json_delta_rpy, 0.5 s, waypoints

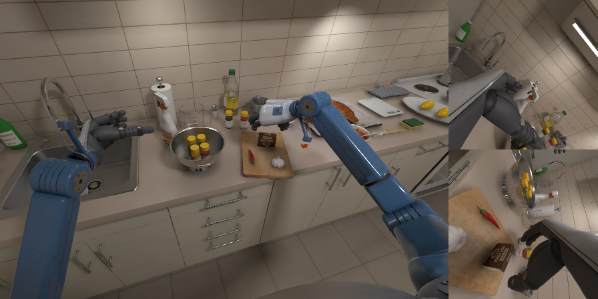R 831 -451 142, 58 -28 -76, 44 90 0, 103, tips 22 4 177, 34 128 178, 9 128 178, -14 57 84, -31 56 76. L 772 93 305, 54 -83 -16, -83 -56 7, 136, tips 21 15 175, 30 -148 177, 6 -149 178, -18 -150 173, -40 -147 146. Camera 139 -27 673, 73 -22 -65, -29 -96 0

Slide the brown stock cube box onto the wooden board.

{"right": {"position": {"x": -51.8, "y": 24.9, "z": 66.2}, "rotation": {"roll": 0.1, "pitch": 0.2, "yaw": 0.0}, "grip": 0.76, "thumb": {"thumb_x": 0.0, "thumb_y": 0.2, "thumb_z": 0.0}, "index": {"index_x": 0.0, "index_y": 0.5, "index_z": -0.1}, "middle": {"middle_x": 0.0, "middle_y": 1.6, "middle_z": 0.0}, "ring": {"ring_x": 0.0, "ring_y": 0.0, "ring_z": 6.6}, "little": {"little_x": 0.3, "little_y": -0.4, "little_z": 5.8}}, "left": {"position": {"x": -0.6, "y": 0.2, "z": 0.2}, "rotation": {"roll": -0.1, "pitch": -0.1, "yaw": 0.0}}}
